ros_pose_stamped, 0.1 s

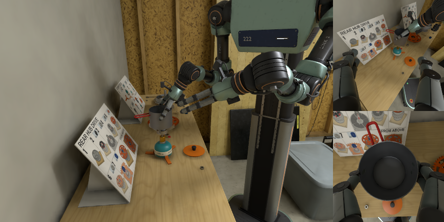R 405 -342 234, 42 -42 -81, -70 -71 1, 103, tips 0 -61 146, 12 58 147, -12 59 147. L 526 -37 385, -6 -87 -49, -100 7 0, 126, tips 0 75 145, 12 -74 147, -12 -74 147. Base. Camera 1047 333 598, -66 -66 -36, -69 72 -5
right_pose: {position: {x: 0.4047, y: -0.3425, z: 0.2340}, orientation: {x: 0.880, y: -0.359, z: 0.286, w: 0.120}}
right_gripper: {position: 0.1029}
right_thumb: {thumb_x: 0.0000, thumb_y: -0.0615, thumb_z: 0.1459}
right_index: {index_x: 0.0115, index_y: 0.0584, index_z: 0.1468}
right_middle: {middle_x: -0.0115, middle_y: 0.0586, middle_z: 0.1468}
left_pose: {position: {x: 0.5262, y: -0.0370, z: 0.3846}, orientation: {x: 0.590, y: -0.630, z: 0.343, w: 0.370}}
left_gripper: {position: 0.1261}
left_thumb: {thumb_x: 0.0000, thumb_y: 0.0751, thumb_z: 0.1454}
left_index: {index_x: 0.0115, index_y: -0.0741, index_z: 0.1465}
left_middle: {middle_x: -0.0115, middle_y: -0.0741, middle_z: 0.1465}
base: {forward: 0.0000, left: 0.0000, turn_left: 0.000}

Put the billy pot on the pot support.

right_pose: {position: {x: 0.4047, y: -0.3421, z: 0.2326}, orientation: {x: 0.880, y: -0.359, z: 0.287, w: 0.119}}
right_gripper: {position: 0.0884}
right_thumb: {thumb_x: 0.0000, thumb_y: -0.0391, thumb_z: 0.1470}
right_index: {index_x: 0.0115, index_y: 0.0405, index_z: 0.1477}
right_middle: {middle_x: -0.0115, middle_y: 0.0408, middle_z: 0.1477}
left_pose: {position: {x: 0.5261, y: -0.0368, z: 0.3846}, orientation: {x: 0.590, y: -0.630, z: 0.343, w: 0.370}}
base: {forward: 0.0001, left: 0.0000, turn_left: 0.000}
